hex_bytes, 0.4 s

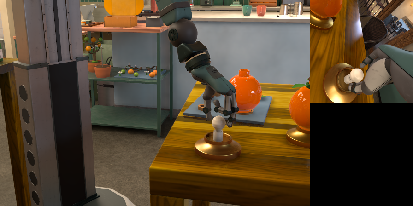R 160 321 881, 0 100 0, 70 0 -71, 31, tips 15 15 124, 15 79 126, 6 44 74. Camera 409, 0 30 95, 100 1 0

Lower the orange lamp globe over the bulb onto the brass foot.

80080179B800800800A8D800800800800800800800800800
